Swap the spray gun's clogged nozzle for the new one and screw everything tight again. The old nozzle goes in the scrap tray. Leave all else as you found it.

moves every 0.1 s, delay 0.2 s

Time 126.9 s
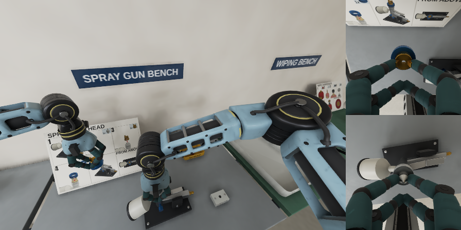C533 R486613300500600500600500507010t519487629i519514631m481504630r481495630e559536301 L427594317500600500595500532018t519517630i519483630m481496625r481505625e381536255

R492500505500573501500 Li498545463
R494500507500573500500 Li498545463
R496500508500569500500e488488494 Li498545463
R498500508500563500500 Li498545463
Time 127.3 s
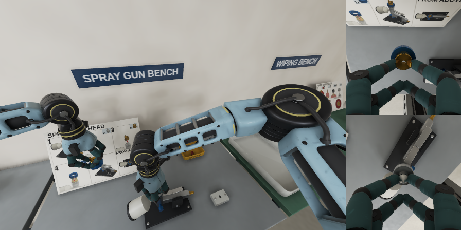C533 R482613301500600500579500438010t519487629i519514630m481504630r481495630e555533299 L427594317500600500595500532018t519517630i519483630m481496625r481505625e381536255

R500500507501554500500 Li498545463
R501500505501546500500 Li498545463
R502500504501534500500 Li498545463
R502500501500520501500 Li498545463
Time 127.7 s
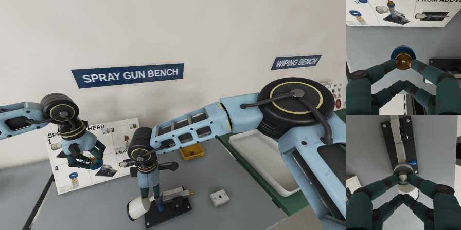C533 R481613304500600500506500400010t518487629i519513630m481504630r481495630e551529297 L427594317500600500595500532018t519517630i519483630m481496625r481505625e381536255

Li498545463
Li498545463
Li498545463
R503501498 Li498545463
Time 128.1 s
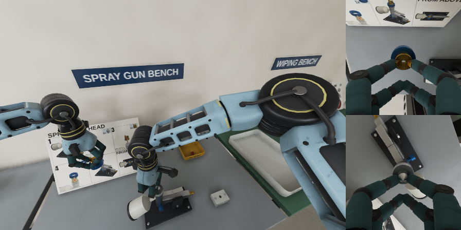C533 R481613306500600500476500403009t518487629i519513630m481504630r481495630e551527296 L427594317500600500595500532018t519517630i519483630m481496625r481505625e382536255

Rt500524485i500466472m500461464r500539464 Li498545463
R503503500500502500500i500465471m500460463 Li498545463
R504503500500508500500t500525484i500464470m500460462r500540462 Li498545463
R504503501500513500500 Li498545463
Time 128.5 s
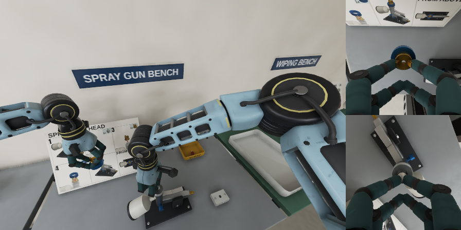C533 R481612306500600500475500403000t518491628i519506628m481504630r481495630e551527297 L427594317500600500595500532018t519517630i519483630m481496625r481505625e382536256

R504503502500517500500 Li498545463
R504503502500519500500 Li498545463
R504503502500519501500 Li498545463
R504503502500520501500 Li498545463
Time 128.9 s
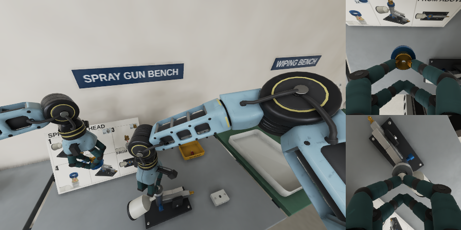C533 R481612306500600500464500407000t517491628i519506628m481504630r481495630e551526296 L427594317500600500595500532018t519517630i519483630m481496625r481505625e382536256

R504503502501520501500 Li498545463
R504503502501518500500 Li498545463
R503503501501512500500 Li498545463
Li498545463
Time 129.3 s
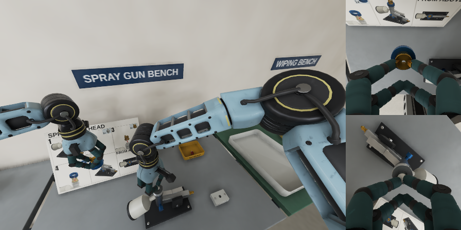C533 R481612307500600500444500417000t515490628i519507628m481504630r481495630e550525296 L427594317500600500595500532018t519517630i519483630m481496625r481505625e381536256

Li498545463
Li498545463
Li498545463
R502504499500501500500 Li498545463
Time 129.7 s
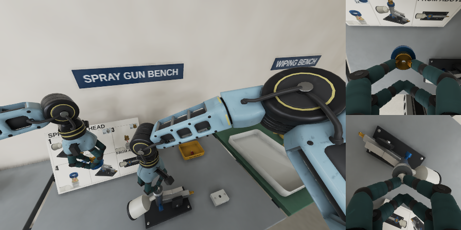C533 R482612308500600500436500423000t515490628i519507628m481504630r481495630e550525295 L427594317500600500595500532018t519517630i519483630m481496625r481505625e381536256

R503504500500505500500 Li498545463
R504504501500511500500 Li498545463
R504504501500517501500 Li498545463
R504504501501519501500 Li498545463
R504504502501520501500 Li498545463
R505504501501519500500 Li498545463
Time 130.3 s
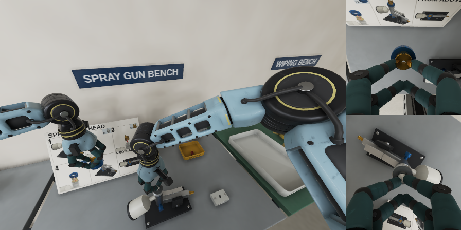C533 R482612308500600500430500429001t515490628i519507628m481504630r481495630e550524295 L427594318500600500595500532018t519517630i519483630m481496625r481505625e381536256

R505504501500515500500 Li498545463
R504504500500509500500 Li498545463
Li498545463
Li498545463
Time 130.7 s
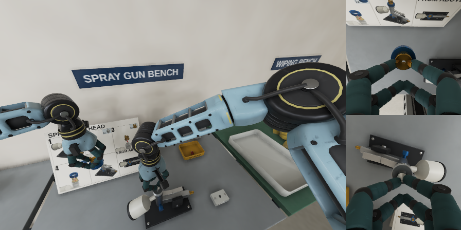C533 R483612309500600500417500445001t514490628i519507628m481504630r481495630e550523294 L427594317500600500595500532018t519517630i519483630m481496625r481505625e382536256

Li498545463
Li498545463
R501500499500500500500 Li498545463
Li498545463
Li498545463
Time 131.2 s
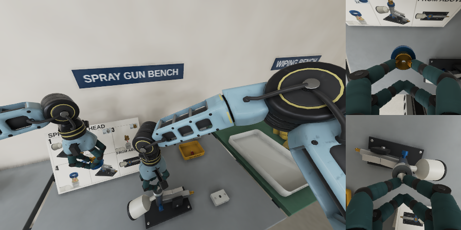C533 R483612309499600500415499447001t514490628i519507628m481504630r481495630e550523294 L427594317500600500595500532018t519517630i519483630m481496625r481505625e382536256

R502500499 Li498545463
R501499499500500500500 Li498545463
Li498545463
Li498545463
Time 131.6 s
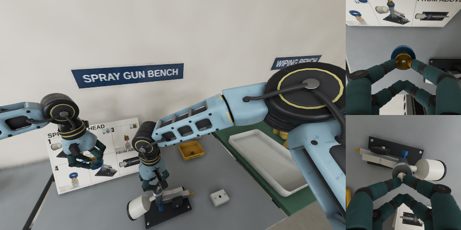C533 R482612308499600499415499447001t515490628i519507628m481504630r481495630e550523294 L427594317500600500595500532018t519517630i519483630m481496625r481505625e381536256

Li498545463
R502500498i500464469r500540463 Li498545463
R503502498t503521488i500471479m500468474r500532474 Li498545463
R504504498501502499500t504505498i500492495m500491493r500509493 Li498545463
Rt504492502i500511502m500513500r500487500 Li498545463
Rt504489503i500515503m500516501r500484501 Li498545463
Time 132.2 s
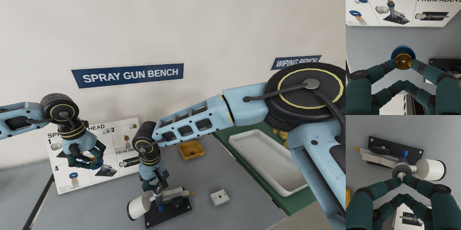C533 R482612308499600499415499447001t515490628i519507628m481505630r481495630e550523294 L427594317500600500595500532018t519517630i519483630m481496625r481505625e381536256

Rt502486504i500517504r500486502 Li498545463
Rt501488503i500516503 Li498545463
Rt500497501i500506501 Li498545463
Rt500501500i500499500 Li498545463
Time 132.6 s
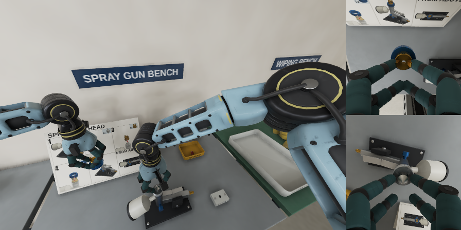C533 R483613308500600500415500448026t519479631i519521631m481519631r481481631e550523294 L427594317500600500595500532018t519517630i519483630m481496625r481505625e381536256

R501492499t500503499 Li498545463
R502482499 L502499498i498545463
R506470500t500501500 L511499496i498545463
R514463501i500499500 L523499493i498545463
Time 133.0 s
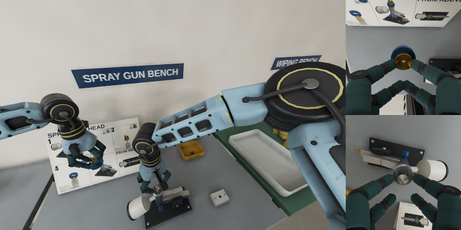C533 R483612308500600500415500448028t519478631i519522631m481521631r481479631e550522293 L427594317500600500595500532018t519517630i519483630m481496625r481505625e381536256

R530468504500496500500 L539498488i498545463
R546477506500491500500 L551498485i498545463
R558486509500484500500 L561498482i498545463e524481524
R564491510500478500500 L566498481i498545463
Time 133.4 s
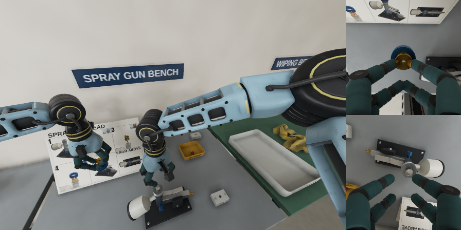C533 R487602309500600500415500447026t519479631i519521631m481521631r481479631e556518291 L433594316500600500595500532018t519517630i519483630m481496625r481505625e383535258

R565494510500473499500 L568498480i498545463
R565495510500469499500 L569498480i498545463
R564495510500467499500 L568499480i498545463e543480530
R564494510500466499500 L567500480i498545463
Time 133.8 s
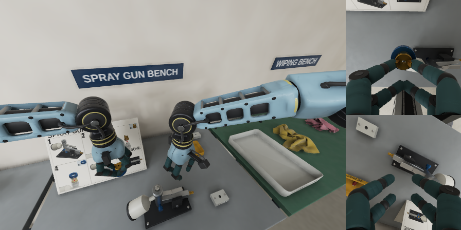C533 R508598313499600501431500427026t519479631i519521631m481521631r481479631e575518288 L455594309499600500595501532018t519517630i519483630m481496625r481505625e391528266

R564495510500467498500 L561504481i498545463
R563495509500468498500 L554509483i498545463
R558495509500472498500 L542515487i498545463
R552495508500477498500 L531520490i498545463
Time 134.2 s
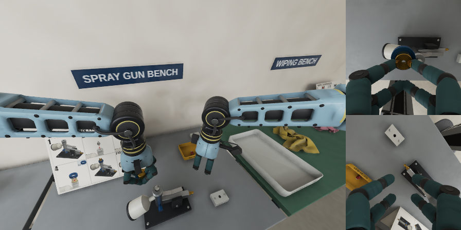C533 R526596316498600501459500409026t519479631i519521631m481521631r481479631e594524282 L474594304499600500595501532018t519517630i519483630m481496625r481505625e405522275

R545496506500482498500 L518521494i498545463
R537497505500487499500 L507519497i498545463
R525498503500492499500 L501512498i498545463
L499506498i498545463
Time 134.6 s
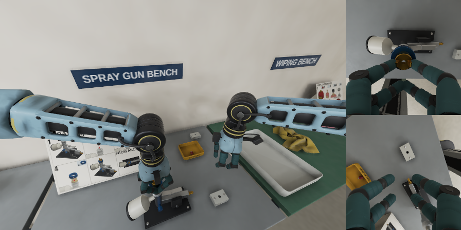C533 R546595319499600500489500401026t519479631i519521631m481521631r481479631e606531275 L486601300499600500595501532018t519517630i519483630m481496625r481505625e415522281

Li498545463
Li498545463
Li498545463
Li498545463
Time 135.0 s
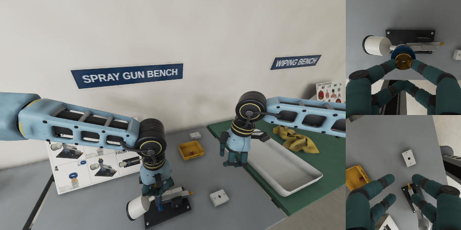C533 R551594320499600500493500400026t519479631i519521631m481521631r481479631e610534272 L487603300500600500595500532018t519517630i519483630m481496625r481505625e416524283

Li498545463
Li498545463
R498499499 L498499499i498545463
Li498545463
Li498545463
L498500499i498545463
Li498545463
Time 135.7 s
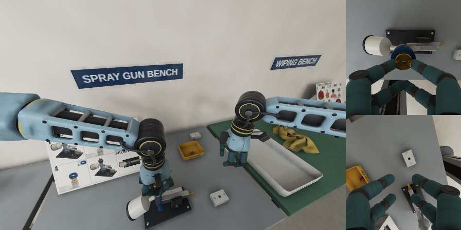C533 R551594320499600500493500400026t519479631i519521631m481521631r481479631e610533272 L486603300500600500595500532018t519517630i519483630m481496625r481505625e416524282

Li498545463
Li498545463
Li498545463
L499502499i498545463
L499503499i498545463
L499505498i498545463
L499505498i498545463
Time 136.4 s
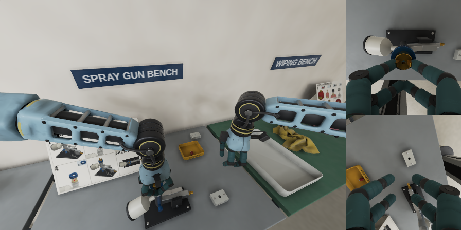C533 R550594320499600500493500400026t519479631i519521631m481521631r481479631e610533272 L486604300500600500595500532018t519517630i519483630m481496625r481505625e416524282

L499505498i498545463e503499500
L499505499i498545463
L500505499i498545463
L500505499i498545463
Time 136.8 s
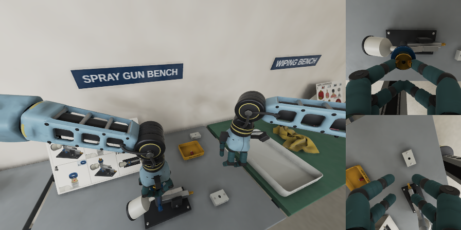C533 R550594320499600500493500400026t519479631i519521631m481521631r481479631e610533272 L486606300500600500595500532018t519517630i519483630m481496625r481505625e416524283

L499505499i498545463
L499505499i498545463
L499505499i498545463
L499504499i498545463
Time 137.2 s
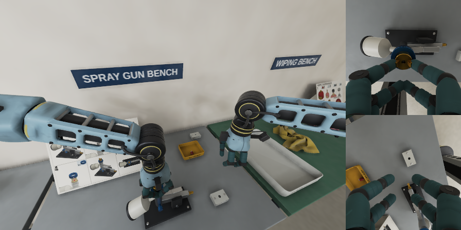C533 R550594320499600500493500400026t519479631i519521631m481521631r481479631e610533272 L486607300500600500595500532018t519517630i519483630m481496625r481505625e417524283

Li498545463
L499499499i498545463
Li498545464
Li498545464
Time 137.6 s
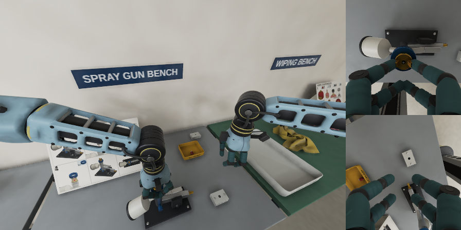C533 R550594320499600500493500400026t519479631i519521631m481521631r481479631e610533272 L486608301500600500595500532018t519517630i519483630m481496625r481505625e417524284

Li498545463
Li498545463
Li498545463
Lt500483493i498527486m500517490r500483490
L499499499t500499500i500499500m500501500r500501500
L499498499t500502500i500498500m500498500r500502500
